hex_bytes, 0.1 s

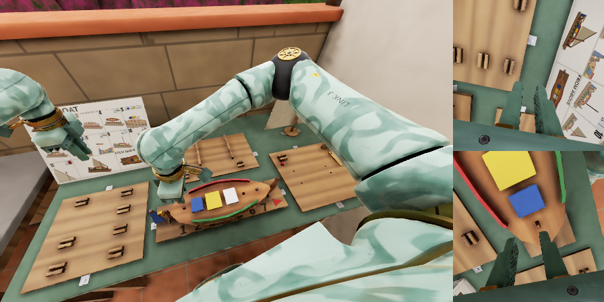R -134 425 201, -3 100 0, 6 1 -100, 28. L -451 368 310, 0 100 0, -25 0 97, 16. Base. Head -24 49. Camera 568, 0 75 66, 100 0 0

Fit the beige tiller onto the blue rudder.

91678B7F18147EB88DBDC800800800800800800DAD800800800800800
